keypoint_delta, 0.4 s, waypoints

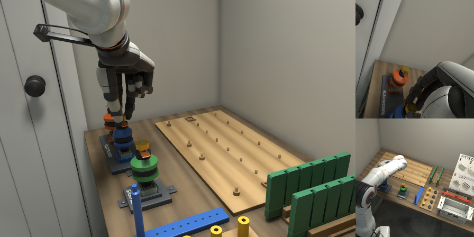R -150 245 644, -7 100 5, 12 -4 99, 13, tips 20 51 175, 35 86 178, 8 84 176, -14 58 84, -30 58 76. Camera 1228, -2 38 93, 100 5 0

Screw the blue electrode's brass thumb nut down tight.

R495498497502500519511501490t506533486i495479492m500487494r499503496l500502496
